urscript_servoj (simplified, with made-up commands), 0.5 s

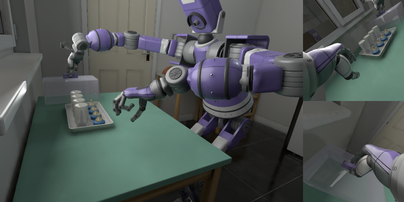R joints 133 40 -113 53 -112 81 -73, 670 -455 935, 17 0 -99, 3 -100 0, 10, tips 15 34 124, 23 59 126, 6 60 125, -10 42 56. L joints 117 64 -99 122 41 -30 48, 539 125 898, 29 -21 -93, -75 55 -36, 40, tips 15 -20 124, 24 -75 125, 7 -74 125, -10 -40 66. Torso joints 354. Base. Camera 750 677 1142, -46 -83 -30, -88 47 7
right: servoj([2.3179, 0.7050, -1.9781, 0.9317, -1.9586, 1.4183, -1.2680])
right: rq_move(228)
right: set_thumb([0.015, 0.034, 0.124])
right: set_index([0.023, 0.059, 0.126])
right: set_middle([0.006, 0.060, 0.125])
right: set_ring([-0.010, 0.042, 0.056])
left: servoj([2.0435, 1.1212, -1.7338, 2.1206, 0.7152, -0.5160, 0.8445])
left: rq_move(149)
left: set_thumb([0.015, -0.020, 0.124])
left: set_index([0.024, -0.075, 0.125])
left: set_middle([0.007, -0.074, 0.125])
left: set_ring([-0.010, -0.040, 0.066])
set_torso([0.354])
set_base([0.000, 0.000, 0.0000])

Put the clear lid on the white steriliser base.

right: servoj([2.4298, 0.7580, -1.9633, 1.0346, -1.9601, 1.5043, -1.3114])
right: rq_move(255)
right: set_thumb([0.018, 0.063, 0.111])
right: set_index([0.021, 0.044, 0.119])
right: set_middle([0.005, 0.046, 0.118])
right: set_ring([-0.010, 0.043, 0.056])
left: set_index([0.024, -0.074, 0.125])
left: set_ring([-0.010, -0.041, 0.065])
